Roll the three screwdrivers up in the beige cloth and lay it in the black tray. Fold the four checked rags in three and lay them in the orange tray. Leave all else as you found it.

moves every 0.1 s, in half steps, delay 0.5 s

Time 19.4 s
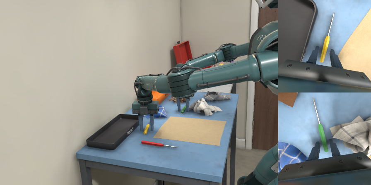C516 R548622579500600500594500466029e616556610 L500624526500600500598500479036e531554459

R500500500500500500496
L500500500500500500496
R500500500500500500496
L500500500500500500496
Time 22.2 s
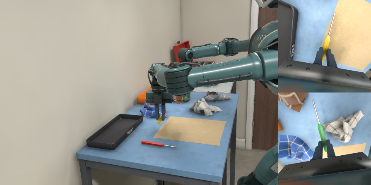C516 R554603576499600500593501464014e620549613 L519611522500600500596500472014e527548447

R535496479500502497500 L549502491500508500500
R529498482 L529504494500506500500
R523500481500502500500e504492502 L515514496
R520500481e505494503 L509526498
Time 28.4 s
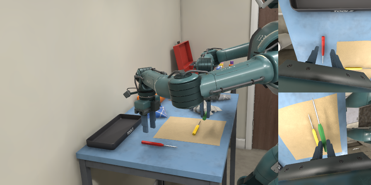C516 R561607512500600500592500460014e586557584 L502610493501600500557499582039e528549422

R500536500 L500526500
R500528500 L501522502
R500516500 L500512500
L500504500
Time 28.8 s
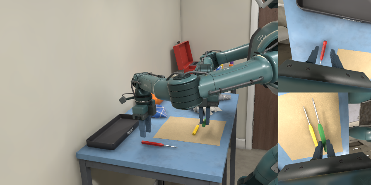C516 R559612509500600500592500460014e584560580 L499614493501600500544500590039e527551424

hold
hold
R498500501 L500504500
R497502503 L499508498501498502500
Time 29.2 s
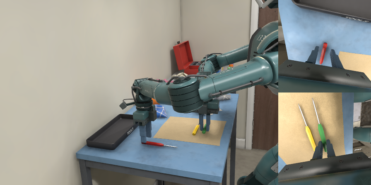C516 R559620509500600500592500460014e585564579 L499620493501600500544500590039e528553425

R495504504 L499512498
R495506504 L499512498500498500500
R495506504 L500512500500498500500
R495504504 L500510500500498500500
hold
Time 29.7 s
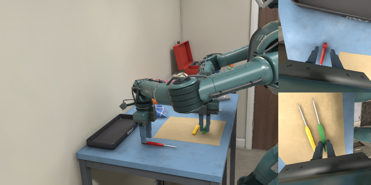C516 R559620509500600500592500460014e585564579 L499620493500600500544500590039e528554425

hold
L500500500
hold
R500500500500500500510 L500500500500500500496
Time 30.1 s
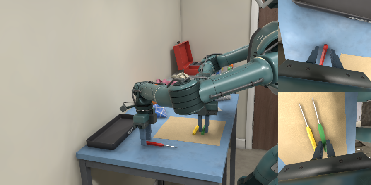C516 R558621510500600500592500460014e585564580 L499623493500600500543500590039e528555425

R500500500500500500507
L500500500500500500496
hold
L500500500500500500496
hold
L500500500500500500496
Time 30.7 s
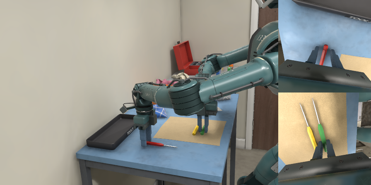C516 R558621510500600500592500460014e585564580 L499623493500600500542500591035e528555425

hold
L500500500500500500496
hold
L500500500500500500496
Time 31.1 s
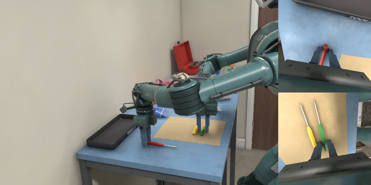C516 R558621510500600500592500460021e585564580 L499623493500600500542500591027e528555425

hold
L500500500500500500496
hold
L500500500500500500496
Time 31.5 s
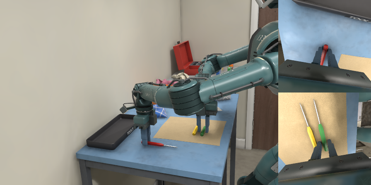C516 R558621510500600500592500460021e585564580 L499623493500600500542500591019e528555425

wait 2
R500476500 L500474500
R500452500 L500450500
R500448500 L502446499500504500500
R503458503502500499503 L502460499500508500500
R506468508 L506474501500518500500
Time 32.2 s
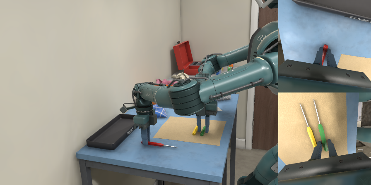C516 R558621510500600500592500460021e585564580 L499623493500600500542500591014e528555425

R511476514500500500504 L510482502500526500500e497484497
R517480525 L519486505500530500500
R521482532 L523488507499532498500
R529486539 L529492507499532498500
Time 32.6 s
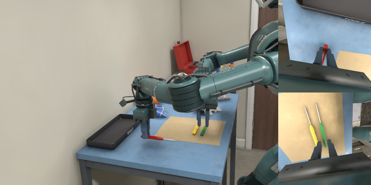C516 R558614510500600500592500460021e584561580 L499616493500600500543500590014e528552423

R534486545500500500505 L536492509500530500500
R538486549 L540492511500530500500
R540488552 L544492513500530500500
R540490552 L545494515500530500500
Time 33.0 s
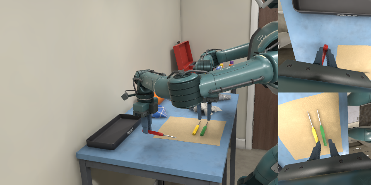C516 R560608513500600500592500460026e585558583 L501611493499600501558500582014e527549423

R541492554500500497504 L548494515500532500500
R543492556e556480550 L549494516499532498500
R541492554500500500503e561482546 L551496518499530498500
R538494549 L549498519500530500500
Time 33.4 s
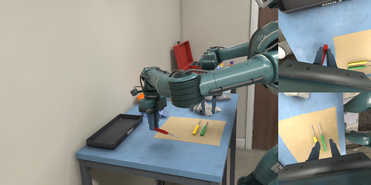C516 R567604522499600500592501460031e592557593 L509609495500600500575500566014e527549422

R537496545 L549498519500530500500
R533496540 L548500521500530500500
R530494537 L547500523500530500500
R528496534 L552500530500532500500
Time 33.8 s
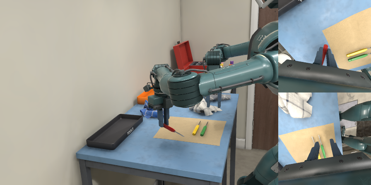C516 R576602534500600500592500460035e604554603 L519608498500600500588500547014e527549423

R528498531 L557502536500532500500e497498544
R528498531 L565504545499532498500
R525496531 L567504551499530498500
R518498522 L570506554500530500500
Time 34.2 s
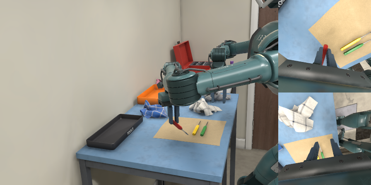C516 R584601544499600500592500460038e617552611 L529607502500600500597500526014e527549427

R508500509 L564506554500528500500
L539504532502518499500
L514500511
hold
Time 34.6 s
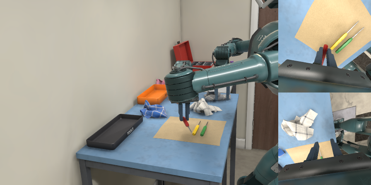C516 R590600551500600500592500460038e628550616 L542608510500600500600500503014e526549436

hold
L517506515498512501500
L536512528498524501500
L542516533498530501500
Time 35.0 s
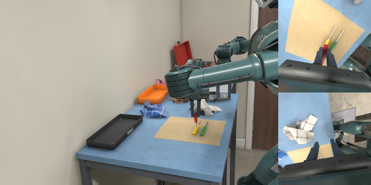C516 R593600554500600500592500460038e633549617 L554609520500600500599500484014e528551449

L536518528500528500500
L522524518500520500500
L510530510501510502500
L501532504
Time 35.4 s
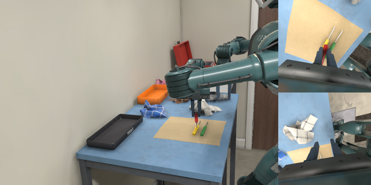C516 R592600554500600500592500460038e633549617 L556609521500600500598500480014e528551451

L500528503500500500500
L500516500
L502506499
hold
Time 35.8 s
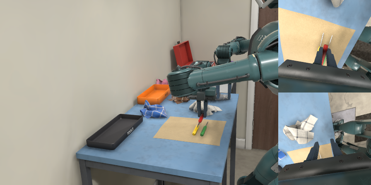C516 R592600554500600500592500460038e633549617 L563613527500600499592500462014e531553459

L500500500
hold
L500504500
L500510500
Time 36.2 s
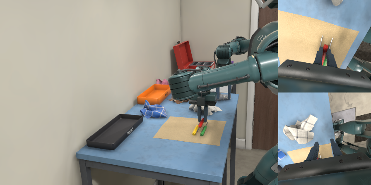C516 R592600554500600500592500460038e633549617 L563619527499600500592500461014e532556460

L500512500
L498510501
L498506501500502500500
L500502500502502499510e500494503
L500500500502500499508
hold
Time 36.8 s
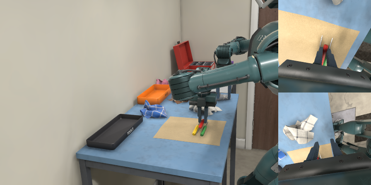C516 R592600554500600500592500460038e633549617 L563620527500600500592500461014e532557460

hold
hold
hold
L500478500498500501505
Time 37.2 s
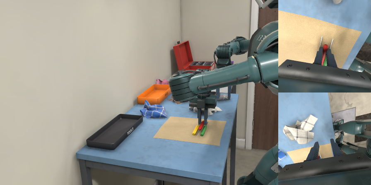C516 R592600554500600500592500460038e633549617 L563621527500600500592500460018e532557460

L502458499498500501508
R499500498 L502458496
R495502491499500498497 L503474485
R487510472 L506486457
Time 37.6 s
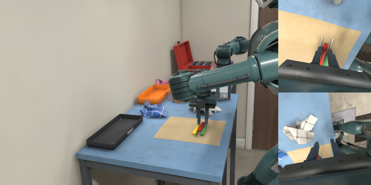C516 R592600554500600500592500460038e633549617 L563621527500600500592500460022e532557459

R479518455 L508492427
R472524440 L510496404
R470530432502500499496 L512498395
R471532436 L511498406
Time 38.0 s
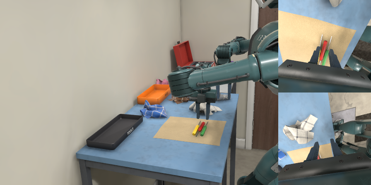C516 R592600553500600500592500460038e633549617 L563615527499600500592500460030e531554460

R476532445e439524460 L511500422
R483530460 L510506448499500498500
R489530470 L507514471
R494534479 L506526485
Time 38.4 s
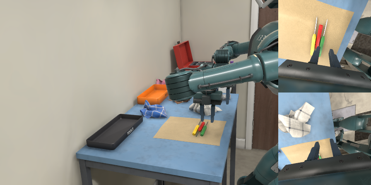C516 R587604543501600500592499460032e620553612 L565612510499600500592501460030e528553448

R493534482 L506532488
R496530485 L504532489
R498522488 L501526492
R501512494
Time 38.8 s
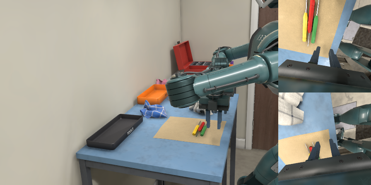C516 R583611532501600500592499460031e607559604 L567613496500600500592500460030e527553433

L500504500
hold
hold
R499502498 L500504500
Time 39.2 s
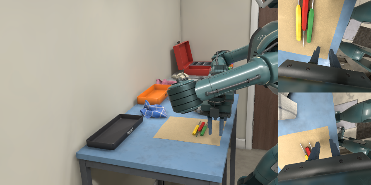C516 R581618529501600500592499460031e604564600 L569619493500600500592500460030e528556430

R499506498 L500508500
R500510500 L500510500
R498510501 L500510500
R498508501 L500508500
R499506498 L502508499
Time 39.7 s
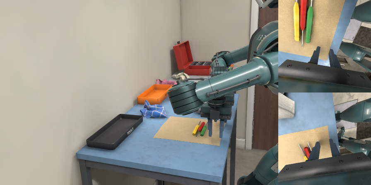C516 R582619528501600500592499460031e604565600 L569620493500600500592500460030e528557430

hold
R500502500
hold
hold
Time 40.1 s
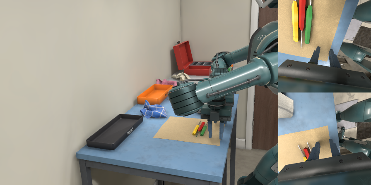C516 R581621528501600500592499460031e604565599 L568622493500600500592500460030e528558430

hold
R500502500 L499502498
R500504500 L500504500
R500506500 L500506500
R500506500 L500506500
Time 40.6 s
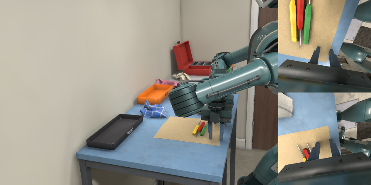C516 R581622528501600500592499460031e604566599 L569623493500600500592500460030e529559430

R500506500
R500506500
R500506500
R500506500500500500497
hold
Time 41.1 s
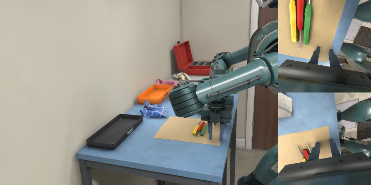C516 R581623528501600500592499460031e604566599 L569624493500600500592500460030e529559430

hold
hold
R502504499499500498497 L500504500500500500496
hold
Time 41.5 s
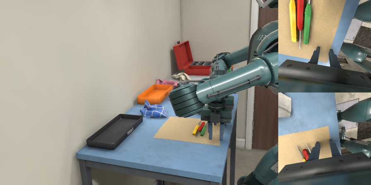C516 R581623528500600500592500460031e605566599 L569624493500600500592500460030e529559429

hold
L498506501
R503506500499500498496 L498506501500500500495
hold
L497504500
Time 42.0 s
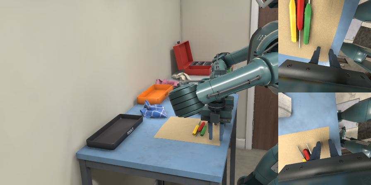C516 R581623528500600500592500460025e605566599 L569624493500600500592499460026e529559429

hold
R501504502500500497495 L500504500501500502496
L500506500
hold
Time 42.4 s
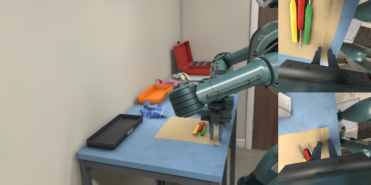C516 R581623528500600500592500460022e605566599 L569624493501600500592499460021e529559429

R502506499
R502506499500500500496 L500504500498500501495
hold
L497506500500500500500
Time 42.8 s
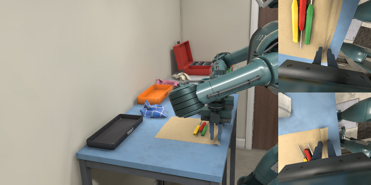C516 R581623528500600500592500460017e605566599 L569624493500600500592500460017e529559429

R501504502
R501504502499500498496 L497506500500500500497
hold
R500506500499500498497 L500504500500500500497
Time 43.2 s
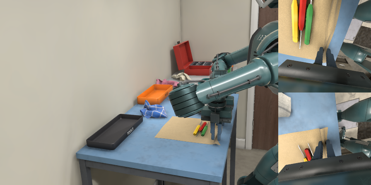C516 R581623528500600500592500460013e605566599 L569624493500600500592500460012e529559430

hold
L500506500
hold
R503504500
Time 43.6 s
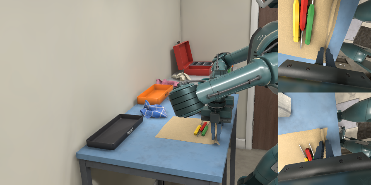C516 R581623528500600500592500460008e605566599 L569624493500600500592500460008e529559429

R503504500502500499490
hold
R500506500 L500504500
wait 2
L500506500
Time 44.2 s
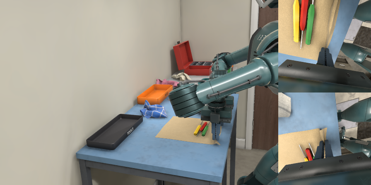C516 R581623528500600500592500460006e605566599 L569624493500600500592500460002e529559429

R500504500
hold
hold
R500506500
L500504500
hold
L500506500
R500504500
hold
R500506500
hold
L500504500
hold
R500504500 L500506500
hold
hold
R500506500
hold
hold
hold
R500504500 L500504500
hold
R500506500 L500506500
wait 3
R500504500
hold
L500504500
R500506500
hold
L500506500
hold
R500504500
hold
R500506500
hold
hold
L500504500
R500504500
L500506500
hold
R500506500
hold
hold
R498498501 L497496500
R497490503 L494486502
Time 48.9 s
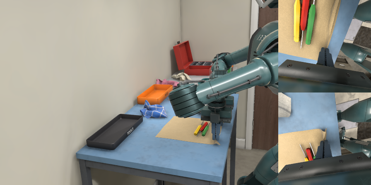C516 R581623528501600500592500460002e604567599 L569624493500600500592500460002e529559429

R495480504498500501500 L493476503
R495476504 L493472503
R493478503499500498500 L490474503499498498500
R491482505499500496500 L488478504497498497500
R487484506498500494500 L485480504496500495500
R485486507497500493500 L482482507497500493500
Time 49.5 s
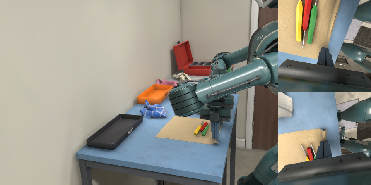C516 R581622528501600500592499460002e604566599 L568622493500600500592500460002e529558429

R484490508498500491500 L481486508497500493500
R484492508498500491500 L481488508495500491500
R482496507496500488500 L481492508494500489500
R481498508494500487500 L479496509494500487500
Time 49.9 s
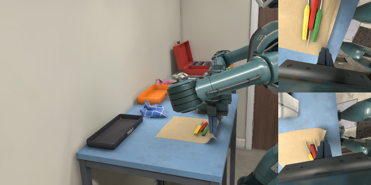C516 R579617529502600499592498460002e604564600 L566616494502600499592498461002e528555429

R481500508493500485500 L478500508493500485500
R481500508493500485500 L478500508495500484500
R481500508495500484500 L479498509495500484500
R482500510495500484500 L481498508492500484500
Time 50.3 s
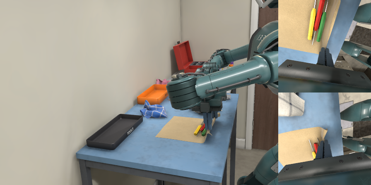C516 R575615531509600496591491460002e603562600 L562613496508600496592491461002e527553429

R482500510492500484500 L481502508490500482500
R481504508489500480500 L482506507492500481500
R481506508491498479500 L482510507492500481500
R484508508492498478500 L482512507491500479500
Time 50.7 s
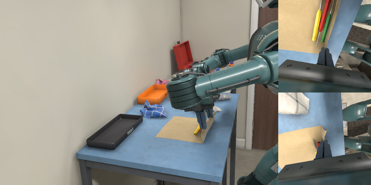C516 R571614532520598491590478461002e602561600 L557613498519598492590479462002e527553429

R484510508494500479500 L484514505491500479500
R485510507492500481500 L487514506491500479500
R487510506492500481500 L488516504491500479500
R489510506492500481500 L491514505493500482500
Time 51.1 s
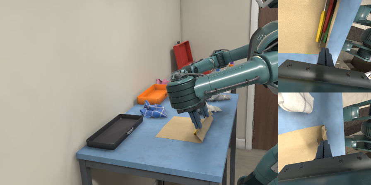C516 R567615534533593485586464463002e601562598 L553613499533593486586464463002e527554432

R494506502496500488500 L496508501496500488500
hold
L500500500
R500500500500500500500
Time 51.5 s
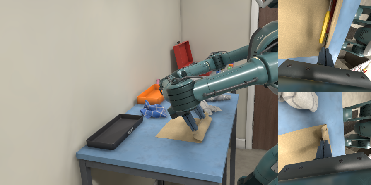C516 R564617536547586479579449466002e597564594 L550616501547586479579449466002e528557437

R498500501
R496494501 L496496501
R493490503 L494492502
R491486505 L493488503e495484504
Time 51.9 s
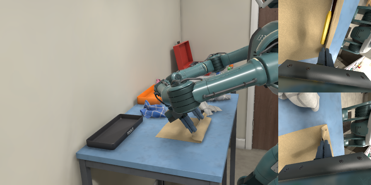C516 R563618536553582477575442468002e595565591 L549618501553582477575442468002e529560440

R490484503 L491488505e497486505
R488486504 L489488506501500502500
R487490506 L489492506
R485498507500500497500 L489496506499500498500
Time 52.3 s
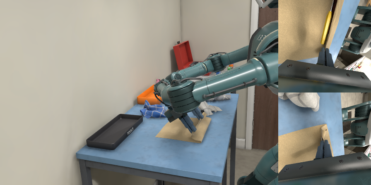C516 R562617536553582477575443468002e595565591 L548617501553582477575442468002e529559440

R484502505 L487502506497500497500
R484506505499500496500 L485506507497500497500
R485508507497500497500 L484508505499500496500
R488510507499500496500e488492492 L487508506499500496500
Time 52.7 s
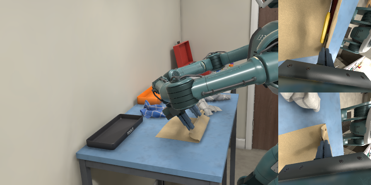C516 R560614537553582477575442468002e594563591 L546615502552582478576443468002e528557441

R490508503499500496500e488488492 L488506504499500496500
R493502501 L494504502
R498500501
hold
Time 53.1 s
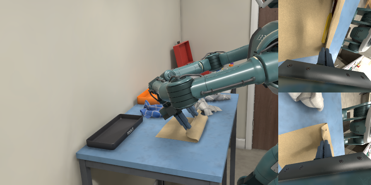C516 R557614538555580476574440468002e592563589 L543615504554581477574441468002e528557444

hold
hold
R496504501 L494504502
R493508503 L491508505
